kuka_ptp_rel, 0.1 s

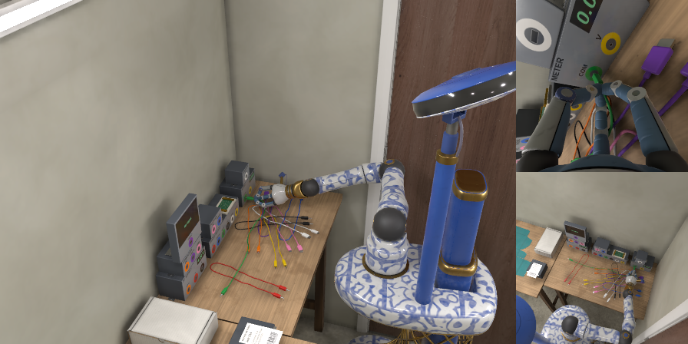R joints 97 89 73 106 20 -16 71, 595 -348 868, 92 -10 -39, -38 5 -92, 0, tips 0 -6 144, 6 2 143, -6 2 144. Torso joints 508. Base. Camera 140 1453 2189, 20 -82 -54, -98 -21 -4

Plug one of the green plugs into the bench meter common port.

PTP_REL {A1 -0.48, A2 0.00, A3 -0.01, A4 -0.50, A5 0.11, A6 0.04, A7 0.03}
GRIP(40.8)
